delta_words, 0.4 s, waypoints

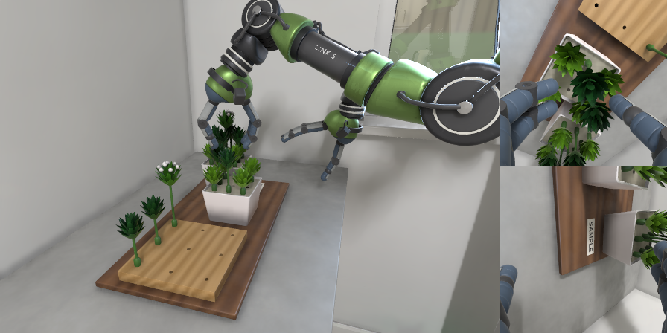R 145 272 750, -69 72 11, -71 -70 11, 126, tips 0 -75 146, 12 74 147, -12 74 147. L -43 190 620, -2 99 11, -98 0 -21, 49, tips 0 34 146, 12 -32 147, -12 -33 147. Base. Camera 1216, 0 37 93, 100 0 0

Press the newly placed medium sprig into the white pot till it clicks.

R right 1 tipaway 0i500500500m500500500 L right 26 down 4 away 7 tipaway 0 close 1t500501500i500500500m500500500 B500500500
